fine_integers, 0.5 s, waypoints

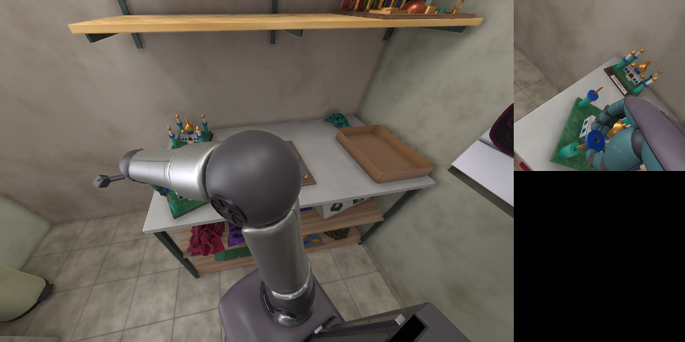R 517 227 984, 0 0 -100, 100 -7 0, 25, tips 15 26 124, 24 66 126, 6 67 125, -10 43 56, -22 42 51. Base. Camera 13 116 1466, 62 -34 -71, -47 -88 0
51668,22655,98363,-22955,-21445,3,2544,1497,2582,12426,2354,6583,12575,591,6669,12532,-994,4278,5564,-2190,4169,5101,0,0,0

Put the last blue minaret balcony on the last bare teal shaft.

51570,22738,96582,-22817,-21319,-412,1049,1703,4321,11942,2243,5606,12311,549,5973,12247,-1015,4226,5613,-2119,4087,5175,-4,18,0
